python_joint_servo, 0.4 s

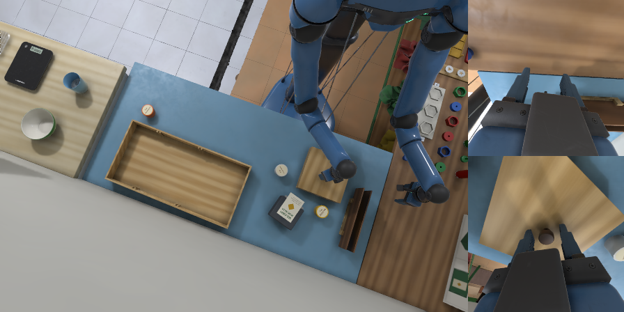R joints -28 22 86 0 -108 1, 510 12 64, 0 0 -100, 46 -89 0, 51. L joints 14 29 80 0 -108 52, 584 345 87, 0 0 -100, 91 -41 0, 60. Torso joints 731. Base. Camera 647 -421 1371, -15 -1 -99, -6 100 0
right.servo_j([-0.486, 0.392, 1.495, 0.002, -1.886, 0.009])
right.gripper.move(0.051)
left.servo_j([0.252, 0.502, 1.391, 0.004, -1.893, 0.902])
left.gripper.move(0.060)
torso.move(0.731)
base.move(0.000, 0.000, 0.000)

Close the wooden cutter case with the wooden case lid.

right.servo_j([-0.486, 0.394, 1.512, 0.002, -1.906, 0.010])
right.gripper.move(0.052)
